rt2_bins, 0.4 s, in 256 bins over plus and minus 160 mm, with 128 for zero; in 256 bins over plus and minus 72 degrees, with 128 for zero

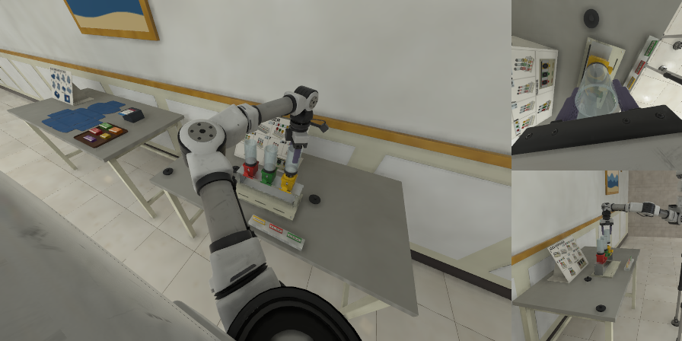R 795 152 291, -1 0 -100, -87 -49 0, 57. Base. Head 27 44. Camera 243 38 721, 64 33 -69, 46 -89 0

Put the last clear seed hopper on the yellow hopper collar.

0 128 128 124 128 127 128 143 128 128 128 128 128
